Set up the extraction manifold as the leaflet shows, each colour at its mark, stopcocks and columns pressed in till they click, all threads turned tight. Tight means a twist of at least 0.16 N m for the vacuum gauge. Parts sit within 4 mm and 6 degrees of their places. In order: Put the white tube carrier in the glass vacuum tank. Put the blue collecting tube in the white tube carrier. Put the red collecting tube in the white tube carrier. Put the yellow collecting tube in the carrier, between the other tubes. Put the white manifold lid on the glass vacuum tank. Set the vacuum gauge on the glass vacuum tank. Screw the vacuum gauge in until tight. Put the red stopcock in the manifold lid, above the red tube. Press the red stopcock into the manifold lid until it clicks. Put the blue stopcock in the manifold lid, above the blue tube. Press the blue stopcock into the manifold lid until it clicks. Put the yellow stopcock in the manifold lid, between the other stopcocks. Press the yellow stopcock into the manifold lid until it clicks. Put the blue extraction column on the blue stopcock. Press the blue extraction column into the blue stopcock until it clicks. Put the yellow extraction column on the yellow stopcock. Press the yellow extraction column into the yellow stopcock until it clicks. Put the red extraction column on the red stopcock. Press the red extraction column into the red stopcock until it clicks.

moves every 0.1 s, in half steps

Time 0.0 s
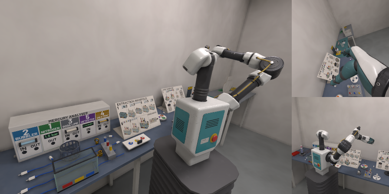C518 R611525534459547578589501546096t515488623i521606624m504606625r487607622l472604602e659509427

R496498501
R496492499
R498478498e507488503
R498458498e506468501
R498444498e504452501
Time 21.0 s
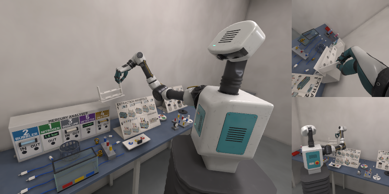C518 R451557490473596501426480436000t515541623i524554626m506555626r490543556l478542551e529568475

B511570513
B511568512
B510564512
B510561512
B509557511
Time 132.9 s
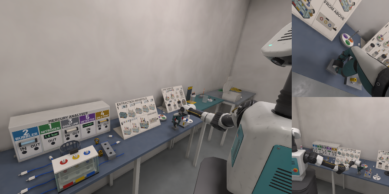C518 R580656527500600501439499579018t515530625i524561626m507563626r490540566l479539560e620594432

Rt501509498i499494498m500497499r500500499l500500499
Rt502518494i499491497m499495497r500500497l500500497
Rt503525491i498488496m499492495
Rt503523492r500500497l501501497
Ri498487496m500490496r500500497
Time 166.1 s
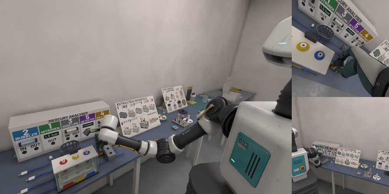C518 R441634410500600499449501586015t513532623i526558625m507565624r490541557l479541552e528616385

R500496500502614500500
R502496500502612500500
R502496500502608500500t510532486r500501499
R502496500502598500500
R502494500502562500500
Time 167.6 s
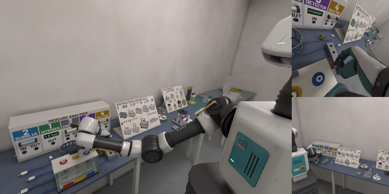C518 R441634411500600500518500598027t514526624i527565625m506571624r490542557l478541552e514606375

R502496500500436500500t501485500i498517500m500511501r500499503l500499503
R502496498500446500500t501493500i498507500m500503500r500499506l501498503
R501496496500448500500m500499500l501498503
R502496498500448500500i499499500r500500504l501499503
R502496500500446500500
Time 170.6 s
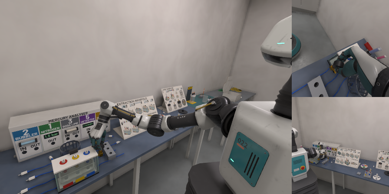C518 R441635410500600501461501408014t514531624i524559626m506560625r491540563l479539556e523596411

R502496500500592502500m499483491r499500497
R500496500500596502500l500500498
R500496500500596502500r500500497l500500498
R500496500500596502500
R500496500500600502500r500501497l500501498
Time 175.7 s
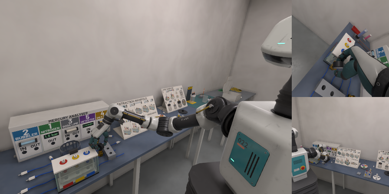C518 R441634410500600500430500428033t515519625i524561625m506572625r490540566l479539559e533600417

R502498498500502500500i500496500
R502498500500538500500i500495500
R502498502502572500500t500502500i500499500m500501501
R502498502502592500500t501514498i499495498m500495499r500500499l500500499
R502498500500598500500t502527493i497489495m500489497r500500497l500500497
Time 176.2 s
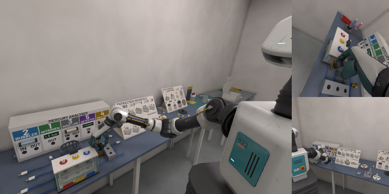C518 R441634410500600501408501461028t515523624i524558625m506573625r490540566l479539559e539605417

R500498500500600500500t503534488i496484493m499483494
R502496500500600502500t504528489i496483492r500500497l501501497
R502496500502600502500t504529489i496479491m499486495r500500497
R502496500502600500500i497478491m500488496l501501498
R502496500502600500500t503525491i495481493m500490497r500501497l500500498
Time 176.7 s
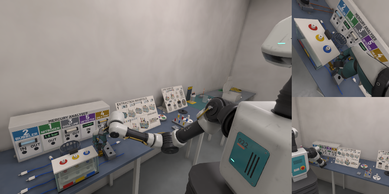C518 R440634410500600500412500548016t514529623i527555625m506566624r490540561l479540555e537616398

R504496499502598500500t504530488i492482492m500488496l500500498
R504496501502590498500t505530488r500501497l500500498
R507496503502580498500i498478490m499491497l500501498
R511496504502574498500t508529488i501477489m499492497r500501498
R511496502502570500500t510530488i499479490l500501499
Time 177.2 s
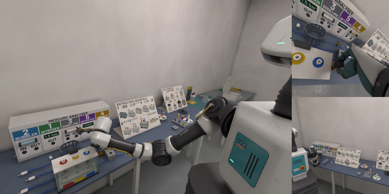C518 R440634410499600500471500596016t510529623i524555625m507565624r490541557l478541552e524614380

R508496501502546500500i496482491m499488495r500501499
R508496501500522498500t511530488i494485493r500501499
R508496501500506498500t513530488i496483492r500501499
hold
Rt515530488i494485493
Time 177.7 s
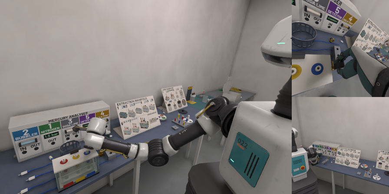C518 R441634410499600501491499600014t509529623i528551624m507566624r490543556l478542551e520611377

hold
R504496501500494498500t509518494i495492496m499493497
R504496501500482498500t501502500i502497499m500499500
R506496501500472500500t500498500i503500499m500502500
R504496501500468500500t500496500i503502499m500504500
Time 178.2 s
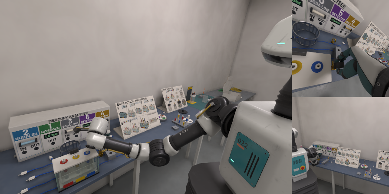C518 R441634410500600501480499598018t509527624i528554625m507566625r490543556l478542551e522613378

R502498500500466500500t501492500i503513499m500510500r500499502l500499501
R502496500500466500500t503493501i499519500m500507501r500499504l501498503
R502496498500468500500t504497501i497514501m499501501l501497504
R502496498500472500500t504501500i497505501r500499506l501499505
R502496500500478500500t503502500i496500501
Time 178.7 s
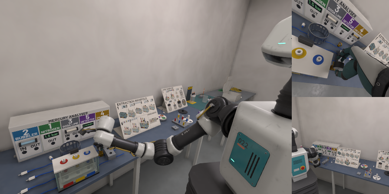C518 R441634411500600501453500588036t513521624i527572625m506572626r490541561l479539555e527616383

R502496500r500500503l500500503
R502496498r500500502
Ri499500500r500500502l500500502
hold
R502492498
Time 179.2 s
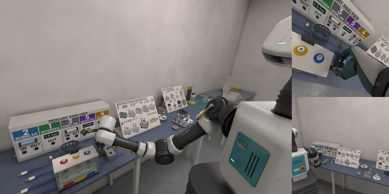C518 R441634411500600500449500586034t515522624i524571625m506572626r490541565l478539559e528616384

R502468500
R504440499500498500500
R505430505499486496500
R504438510499474492500t500504500i500495500m500495500
R504450514498466490500
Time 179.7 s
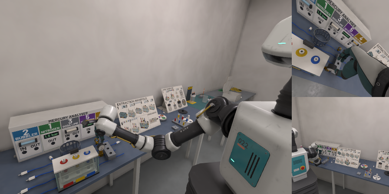C518 R441621412504600500439502579030t515524624i524569625m506569626r490541565l478539559e525612388

R506456513498464490500t500504500i500495500m500495500
R508462513500464490500t500501500i500499500m500498500
R508460513500462490500t501512497i499494498m500494497r500500499l500500499
R508462511498462490500t500503499i500497499m500497499r500499500l501500500
R510462511498462490500t501512497i499493499m500494498r500500498l501500498
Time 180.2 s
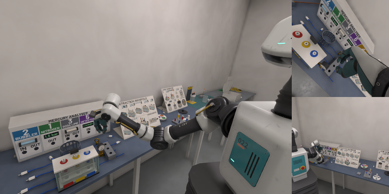C518 R443612416513599502417510554015t516533623i523562624m506562624r490540565l479539559e524607398

R510464511500462490500t500499501i500501501m500501501r500500501l500500501
R510466511500464490500t499495502i500504501m500504501l500500501
R512464510500464490500
R512464510499466492500
R509476507499476494500
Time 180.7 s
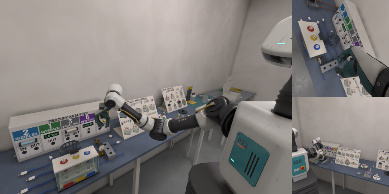C518 R445604420520598508405517525021t515529624i523565625m506566625r490541566l479539560e523600408

R506488501
hold
hold
hold
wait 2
B500498496
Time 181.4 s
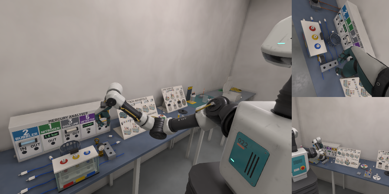C518 R446604420520598508405518524022t515529624i523565625m506566625r490541566l479539560e523599409

B500494486
R502498500 B500488475
B499484465
B499479455
B499475446
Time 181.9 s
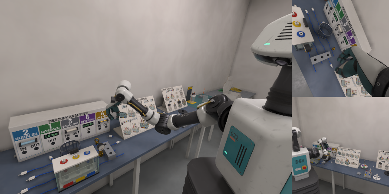C518 R458604444521598505408518535022t515529624i523565625m506566625r490541566l479539560e532599422

B498472437
B498469431
B498467426
B497464422
B497464420
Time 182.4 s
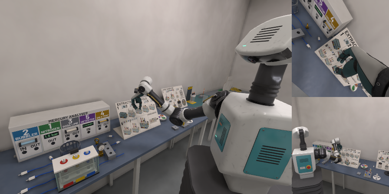C518 R494604491522598499421518558022t515529624i523565625m506566625r490541566l479539560e559599449

B497464420
B497464419
B497465424
B498467426
B498469431
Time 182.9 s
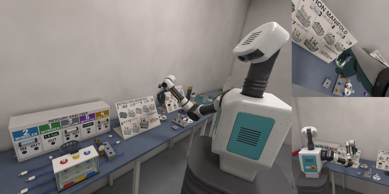C518 R546604529521598493441518579022t515529624i523565625m506566625r490541566l479539560e596599470

B498472438
B498475446
B499480455
B500485465
B500489475
